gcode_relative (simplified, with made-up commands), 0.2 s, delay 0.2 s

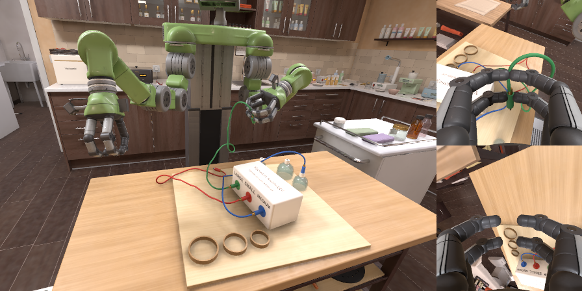R 634 -464 226, 40 2 -92, -89 24 -38, 21, tips 19 -18 130, 18 18 130, -18 18 131, -18 -18 131. L 494 -30 263, 21 -84 -51, -94 -32 15, 0, tips 19 6 130, 18 -7 132, -18 -9 130, -18 12 129. Base. Camera 1151 -380 479, -86 31 -41, 32 95 5

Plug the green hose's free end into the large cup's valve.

T1 G91 G1 X0.0 Y0.0 Z0.0 A0.0 B0.0 C0.0 S20.9
T2 G91 G1 X6.6 Y44.0 Z-25.7 A-6.5 B-4.3 C-0.4 S0.2
